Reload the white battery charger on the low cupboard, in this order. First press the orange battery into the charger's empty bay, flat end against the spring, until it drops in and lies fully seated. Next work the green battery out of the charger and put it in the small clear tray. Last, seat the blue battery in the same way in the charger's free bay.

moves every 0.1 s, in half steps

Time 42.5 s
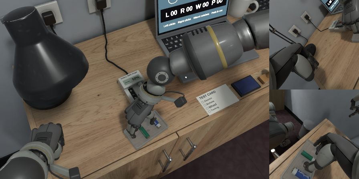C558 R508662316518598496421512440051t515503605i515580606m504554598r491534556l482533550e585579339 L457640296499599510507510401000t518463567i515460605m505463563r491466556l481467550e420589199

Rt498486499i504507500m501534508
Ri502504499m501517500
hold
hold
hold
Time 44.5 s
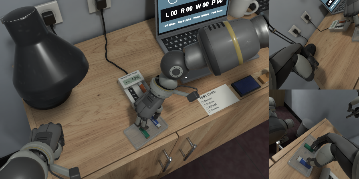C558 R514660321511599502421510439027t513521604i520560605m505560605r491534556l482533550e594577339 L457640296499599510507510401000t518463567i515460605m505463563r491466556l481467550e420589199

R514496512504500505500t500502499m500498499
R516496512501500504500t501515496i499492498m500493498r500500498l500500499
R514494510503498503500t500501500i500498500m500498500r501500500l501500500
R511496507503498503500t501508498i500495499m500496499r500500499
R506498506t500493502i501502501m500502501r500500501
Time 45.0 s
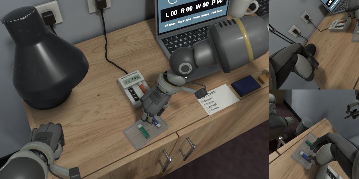C558 R518658324508600505421509439016t513527603i520555605m505555604r492534555l482533550e600576339 L457640296499599510507510401000t518463567i515460605m505463563r491466556l481467550e420589199

R504500505501500502500t500495501
hold
hold
hold
R497506499
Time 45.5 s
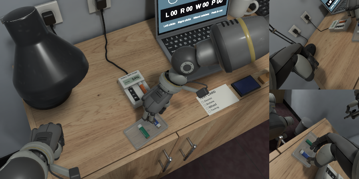C558 R518658325507600505421508439022t513522604i520556605m505557605r492534555l483533550e601576339 L457640296499599510507510401000t518463567i515460605m505463563r491466556l481467550e420589199

R497516497
R494530495
R494540495
R497534497e485514500
R499524498
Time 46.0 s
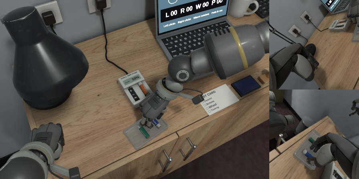C558 R517666324507600505421508439022t513522604i520556605m505557605r492534555l483533550e598580339 L457640296499599510507510401000t518463567i515460605m505463563r491466556l481467550e420589199

R500512500
R500506500
hold
hold
Rt500501500i500498500m500499500
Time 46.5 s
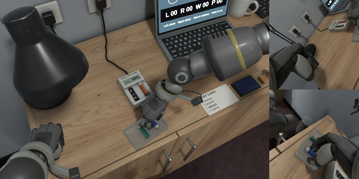C558 R517668324507600505421508439022t513522604i520556605m505557605r492534555l483533550e597581339 L457640296499599510507510401000t518463567i515460605m505463563r491466556l481467550e420589199

Rt500505500i500495500m500496500
hold
Ri500495500m500496500
Rt500504500i500495500m500496500
Ri500495500m500496500
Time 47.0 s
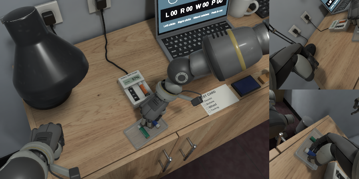C558 R517668324507600505421508439013t513527604i521551606m505552605r492534555l483533550e597581339 L457640296499599510507510401000t518463567i515460605m505463563r491466556l481467550e420589199

Rt500499500i499500500m500495500
Rt500504499i499497499m500499499
Rt501512496i498495498m500497498r500501498l500500499
Rt502519494i498491497m499495497r500500497l500500498
Rt502518493m499493497
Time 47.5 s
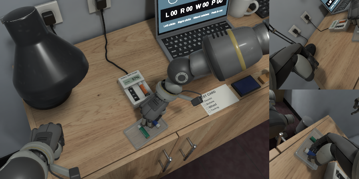C558 R517668324507600505421509439010t513528604i520549606m505551605r492534554l482533549e597581339 L457640296499599510507510401000t518463567i515460605m505463563r491466556l481467550e420589199

Ri499490497r500500498l501500498
Rt502517494i499490496m500492497r500500498l501500498
Rt502516494r500500498
Rr500500498l500500498
hold
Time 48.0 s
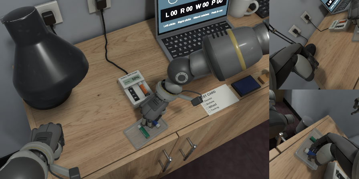C558 R517668324507600505421508439009t513528604i520549605m505550605r492534551l483533546e597581339 L457640296499599510507510401000t518463567i515460605m505463563r491466556l481467550e420589199

Rt502517494i498491497r500500498l500500498
hold
R500498500
R500494500r500501498l500501499
R500484500499500503500
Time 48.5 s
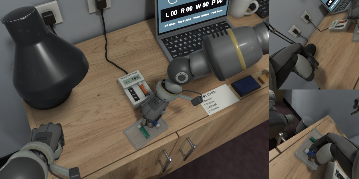C558 R517667324507600505421509439009t513528604i520549606m505550605r492534549l482533544e597581339 L457640296499599510507510401000t518463567i515460605m505463563r491466556l481467550e420589199

R501472502497502503500
R501462502495506506500
R499458504494512508500
R496466508494526508500r499501499l500501499
R493478511495538506500e513468500
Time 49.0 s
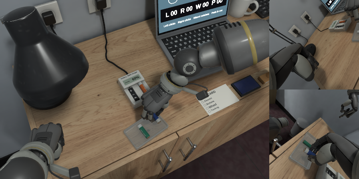C558 R517658325501600501415501448009t513528604i520549606m505550605r492534547l482534543e603578338 L457640296499599510507510401000t518463567i515460605m505463563r491466556l481467550e420589199

R493488511499544503500
R491492511500546500500
R493494511500544500500e494474500
R493496511500544500500e518522497
R493498511500548500500e532554494
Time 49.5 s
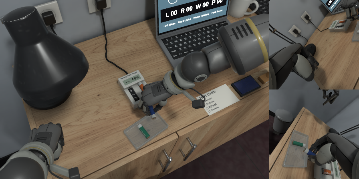C558 R515656327500600500401500486009t513528604i520549606m505550605r491535547l482535543e604571338 L457640296499599510507511401000t518463567i515460605m505463563r491466556l481467550e420589199

R490496516500554500500
R488492516500558500500
R488492516501560502500
R489492518501562502500
R490494516500562500500
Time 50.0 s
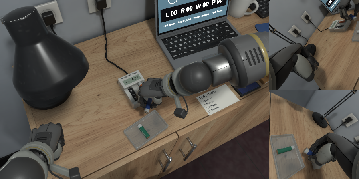C558 R512654331500600500406500534009t513528604i520549606m505550605r491535547l482535543e608585337 L457640296499599510507510401000t518463567i515460605m505463563r491466556l481467550e420589199

R488494514500560500500e471524501
R488494514500560500500e463518503
R490494514500560500500e459518502
R492498513500558500500e454522502
R490498514500558500500e452520500
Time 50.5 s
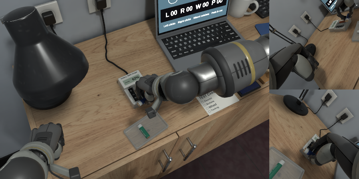C558 R509652336500600500444500583009t513528604i520549606m505550605r491535547l482535543e598592337 L457640296499599510507510401000t518463567i515460605m505463563r491466556l481467550e420589199

R490500514500560500500e447520498
R491500511502560499500e446520496
R491500511501560497500e444512496
R492500513500560500500e444508495
R492500513500558500500e448512493
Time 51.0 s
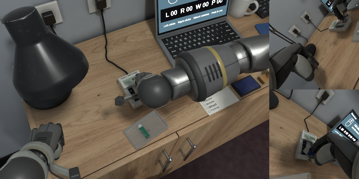C558 R506652339500600500498500600009t513528604i520549606m505550605r491535547l482535543e583596336 L457640296499599510507510401000t518463567i515460605m505463563r491466556l481467550e420589199

R492502513500558500500e448518489
R490500514500560500500e450518486 L500500500
R491500511500560500500e446498489
R491502511499558498500e446476494
R490500514500558500500e444464496
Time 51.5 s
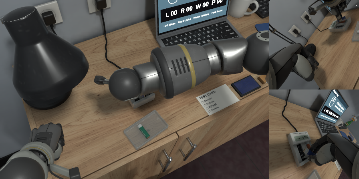C558 R504653343500600500551500586009t513528604i520549606m505550605r491535547l482535543e569596334 L457640296499599510507510401000t518463567i515460605m505463563r491466556l481467550e420589199

R490500514499558498500e446470494
R490502516496556495500e446476489
R490506516491548492500e451484484
R492508513487540492500e452486481
R493506511489526493500e464490486
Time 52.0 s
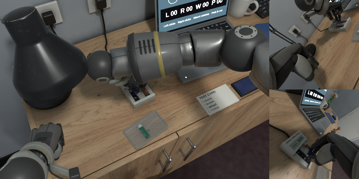C558 R502654346504600493586500552009t513528604i520549606m505550605r491535547l482535543e555590330 L457640296499599510507510401000t518463567i515460605m505463563r491466556l481467550e420589199

R496504508492512496500e481498491
hold
R500500500
R499500498500500500500
hold
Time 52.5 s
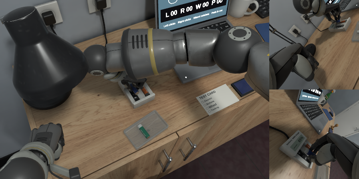C558 R501654347506599489588500547009t513528604i520549606m505550605r491535547l482535543e552590329 L457640296499599510507510401000t518463567i515460605m505463563r491466556l481467550e420589199

hold
R500506500497506497500
R500512500494512494500e480504489
R500518500e480500489
R501518502499504498500e487500493
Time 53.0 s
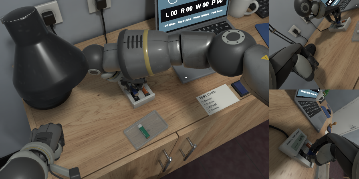C558 R501656347508599486591499542009t513528604i520549606m505550605r491535547l482535543e550591327 L457640296499599510507510401000t518463567i515460605m505463563r491466556l481467550e420589199

R500514500e492502496
R500512500
R499506504
R499502504
R497500505
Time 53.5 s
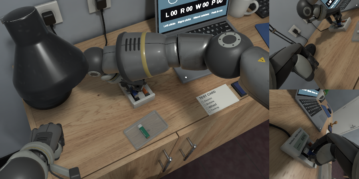C558 R501659347508599486591498541009t513528604i520549606m505550605r491535547l482535543e548591327 L457640296499599510507510401000t518463567i515460605m505463563r491466556l481467550e420589199

R497500503
R499502503505500503500
R500502500511500507500
R501504497516500510500
R503504497516500510500
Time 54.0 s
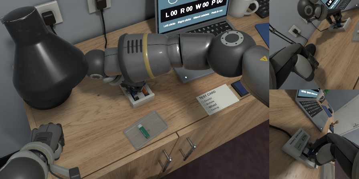C558 R501660348504600493591499541009t512528604i520549606m505550605r491535547l482535543e550591328 L457640296499599510507510401000t518463567i515460605m505463563r491466556l481467550e420589199

R501506497511500507500
R501508497506500505500
R501510497503500501500
R500510500
R500508500497500499500
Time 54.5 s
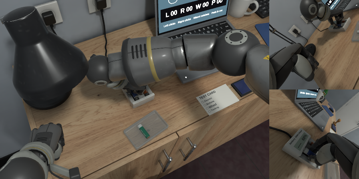C558 R501662348500600499591500541009t513528604i520549606m505550605r491535547l482535543e552592329 L457640296499599510507510401000t518463567i515460605m505463563r491466556l481467550e420589199

R500508500
R500506500497500499500
hold
hold
R500502500t501510497i499495498m499495498r500501500
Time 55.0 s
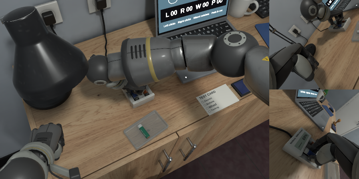C558 R501662348501600498591500541009t513528604i520549606m505550605r491535547l482535543e552592328 L457640296499599510507510401000t518463567i515460605m505463563r491466556l481467550e420589199

R500500500500500500500t500502500i500499500m500499500r500501500
Rt500499500i500501500m500501500r500499500
Rr500499500
R500494500t500500499i500501500m500501500
R500488500500498500500t500502500i500499500m500499500
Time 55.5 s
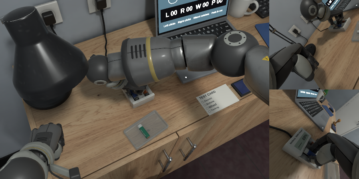C558 R501662348501600498591500541013t512526604i520551606m505552605r491535547l482535543e552592329 L457640296499599510507510401000t518463567i515460605m505463563r491466556l481467550e420589199

R499480498503492501500t500502500
R499478496504488501500t500500501i500499499r500499509l501498507
R499486496503492501500t500501500i500501499r500499507l501498505
Ri500501500
Rt500501500r500500502l500500501
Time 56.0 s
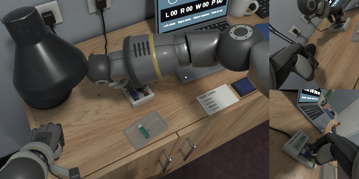C558 R500658347500600500588500547010t513528604i520550605m505551605r492534554l482533548e554589330 L457640296499599510507510401000t518463567i515460605m505463563r491466556l481467550e420589199

Rt500502500i500499500m500498500r500500502l500500502
Rt500505500i500495500m500495500
Rt500505500i500494500m500495500l500500502
Rt500505500m500495500
Rt500505500i500494500m500495500
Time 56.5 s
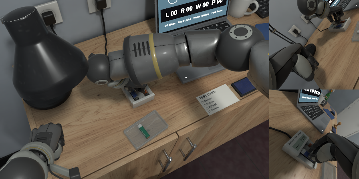C558 R500658347500600500588500547002t513532605i520546606m505546605r492534556l482533550e554589330 L457640296499599510507510401000t518463567i515460605m505463563r491466556l481467550e420589199

R500504500t500502499i499498499m500499499
R500508500t501507497i499495498m500496498r500500499l500500499
R500512500t501514494i498493497m499493496r500500497l500500498
R500514500t502518493i498491497m499491496l501500498
R500514500t501509498i499495499m500496499l501501498
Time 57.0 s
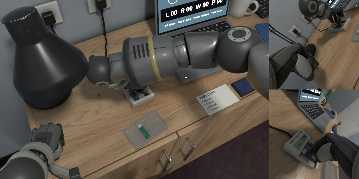C558 R500660347500600500588500547000t513537603i520542605m505542604r492534554l482533549e553591330 L457640296499599510507510401000t518463567i515460605m505463563r491466556l481467550e420589199

R500516500t500502500i499498500m500499500r500500498l501501498
R498516501r500500498l500500498e495502497
R497518499500498500500t500506498i499497499m500498500l500500498e494502495
R497518499t501508497i499496498m500498500r500501499
hold
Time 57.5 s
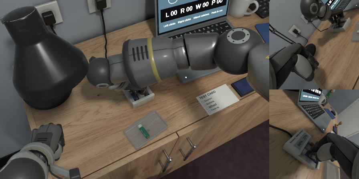C558 R501661347500600500588500547000t513536604i520541605m505540603r492534551l482534546e553590329 L457640296499599511507511401000t518463567i515460605m505463563r491466556l481467550e420589199

hold
Rl500500501
R497516499
R497508499
R497500499
